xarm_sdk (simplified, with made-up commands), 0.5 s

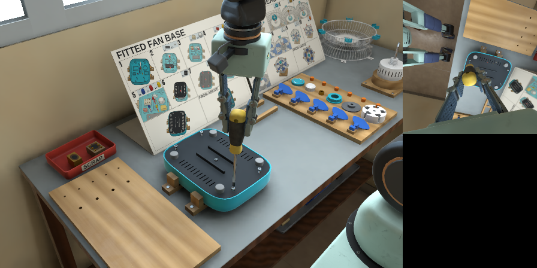R 377 -41 1025, 0 -1 -100, 89 45 0, 31. Base. Camera -25 461 1469, 57 -57 -59, -71 -70 -1
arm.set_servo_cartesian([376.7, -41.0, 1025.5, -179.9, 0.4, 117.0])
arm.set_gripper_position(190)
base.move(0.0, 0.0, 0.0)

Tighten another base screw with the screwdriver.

arm.set_servo_cartesian([378.3, -40.8, 1017.8, -179.9, 0.4, 146.5])
arm.set_gripper_position(136)
base.move(-0.1, 0.1, 0.0)
